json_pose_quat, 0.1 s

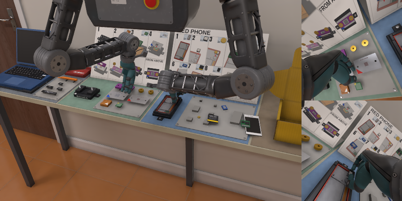R 204 -30 15, 22 -1 -98, 98 -3 22, 6, tips 18 31 106, 18 61 108, 6 44 63, -10 42 56. L 154 193 54, -64 0 -77, -75 -24 62, 15, tips 15 -32 124, 21 -62 126, 4 -62 125, -12 -63 122. Camera -881 -403 743, 77 36 -54, 38 -92 -7
{"right": {"position": [0.204, -0.030, 0.015], "rotation": [0.080, 0.714, 0.691, 0.074], "gripper": 0.006, "thumb": [0.018, 0.031, 0.106], "index": [0.018, 0.061, 0.108], "middle": [0.006, 0.044, 0.063], "ring": [-0.010, 0.042, 0.056]}, "left": {"position": [0.154, 0.193, 0.054], "rotation": [0.206, 0.741, -0.580, -0.268], "gripper": 0.015, "thumb": [0.015, -0.032, 0.124], "index": [0.021, -0.062, 0.126], "middle": [0.004, -0.062, 0.125], "ring": [-0.012, -0.063, 0.122]}}

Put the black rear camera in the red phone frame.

{"right": {"position": [0.204, -0.031, 0.021], "rotation": [0.064, 0.716, 0.693, 0.055], "gripper": 0.008, "thumb": [0.018, 0.030, 0.106], "index": [0.018, 0.062, 0.108], "middle": [0.006, 0.045, 0.063]}, "left": {"position": [0.153, 0.193, 0.054], "thumb": [0.015, -0.031, 0.124], "index": [0.021, -0.062, 0.125], "ring": [-0.013, -0.062, 0.122]}}
